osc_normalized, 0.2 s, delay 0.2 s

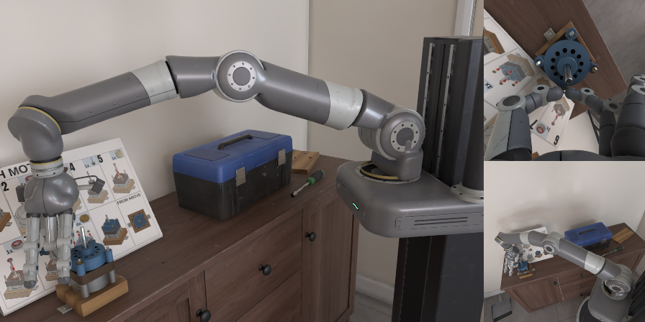R 802 111 114, -1 0 -100, -7 100 0, 3, tips 0 -15 158, 30 120 161, 0 11 160, -30 118 163. Base. Camera 473 915 555, -7 -95 -31, -100 8 -3

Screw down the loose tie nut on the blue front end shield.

[-0.002, 0.001, 0.000, 0.000, -0.011, -0.497, 0.96, 0.000, -0.037, 0.019, 0.000, 0.031, -0.030, 0.000, 0.050, 0.025, 0.000, 0.029, -0.026, 0.000, 0.000, 0.000]
